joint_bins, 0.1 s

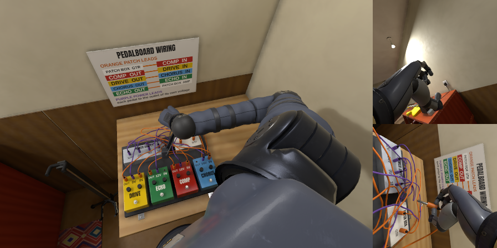R joints 17 63 -48 132 1 -83 42, 436 -326 205, 15 -52 -84, 98 18 6, 2, tips 19 34 106, 19 57 108, 7 45 63, -10 44 55, -22 42 50. L joints -1 65 -13 139 153 49 -97, 521 285 438, 86 0 -50, -50 0 -86, 33, tips 15 -13 110, 15 -80 110, 7 -43 74, -10 -40 66, -21 -39 60. Torso joints 865. Base. Head -46 52. Camera 102 -54 750, 43 -44 -79, -72 -69 0

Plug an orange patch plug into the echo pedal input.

127 126 121 132 116 128 120 0 128 128 128 128 128 128 128 128 128 128 128 128 128 128 128 128 128 128 128 128 128 128 90 128 128 128 128 128 128 128 128 128 128 128 128 128 128 128 128 128 128 128 128 128
